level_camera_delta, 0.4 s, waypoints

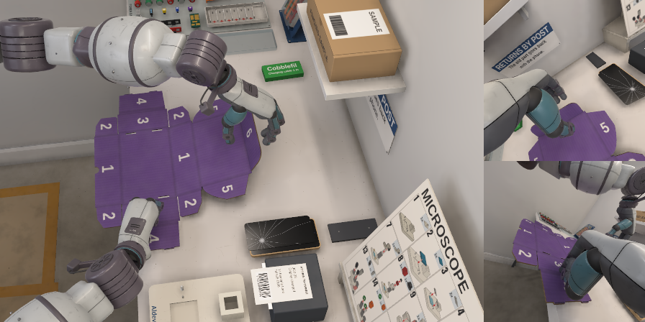R -206 1115 647, 11 89 45, 22 -46 86, 0, tips 30 54 100, 26 61 154, 8 55 93. L 18 990 797, -10 99 -2, -98 -10 -14, 62, tips 21 -17 153, 30 -99 155, 6 -99 155. Base. Camera 1132, 0 81 59, 100 0 0

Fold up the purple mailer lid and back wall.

R499510500499500501500t500501500i500496499m500500500 L506578492500500500499t500500500i500500500m500500500 B501500500
